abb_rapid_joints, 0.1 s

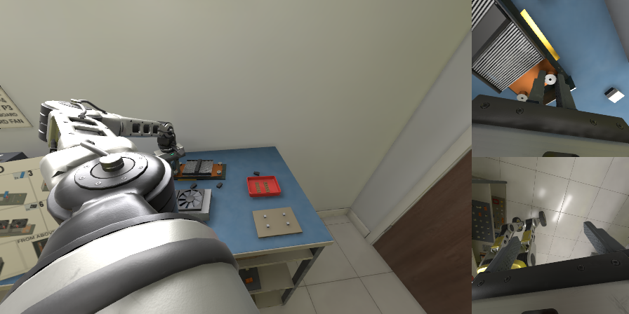R joints 50 87 -19 128 -72 115 -137, 280 -356 1143, 0 0 -100, 0 -100 0, 110. L joints 84 109 -114 73 -77 63 -124, 151 688 886, 0 -1 -100, -99 -12 0, 18. Torso joints 470. Base. Head 57 36. Camera 88 74 1360, 44 68 -58, 84 -54 0
T_ROB_R: MoveAbsJ [49.7,87.2,-19.3,127.5,-71.8,114.9,-136.8], vmax, fine, tool0;
T_ROB_R: g_MoveTo 110.0;
T_ROB_L: MoveAbsJ [83.8,109.4,-114.1,72.5,-77.4,62.7,-123.5], vmax, fine, tool0;
T_ROB_L: g_MoveTo 18.4;
Set_torso [470.1];
Set_base [0.0,0.0,0.0];
Set_head [57.3,35.5];

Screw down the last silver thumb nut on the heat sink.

T_ROB_R: MoveAbsJ [49.8,87.4,-19.4,127.5,-71.7,114.8,-136.9], vmax, fine, tool0;
T_ROB_L: MoveAbsJ [85.0,109.9,-114.3,73.0,-78.8,63.0,-150.4], vmax, fine, tool0;
T_ROB_L: g_MoveTo 0.0;
Set_base [-0.1,0.0,0.0];
Set_head [57.1,35.5];
